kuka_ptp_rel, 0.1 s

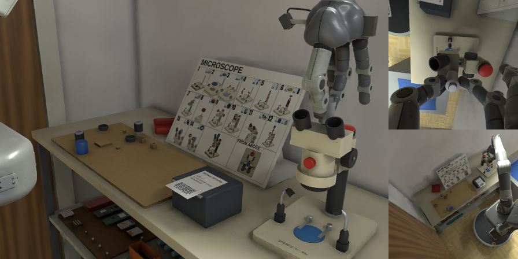R joints 17 33 -23 80 -9 81 -67, 585 -336 286, 2 -1 -100, 100 3 2, 19, tips 0 -24 175, 30 95 176, 0 19 177, -30 95 176. Torso joints 734. Base. Camera -58 -649 473, 66 67 -34, 71 -70 1

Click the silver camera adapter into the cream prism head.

PTP_REL {A1 0.02, A2 0.18, A3 0.06, A4 0.08, A5 0.16, A6 -0.31, A7 0.11}
GRIP(4.7)
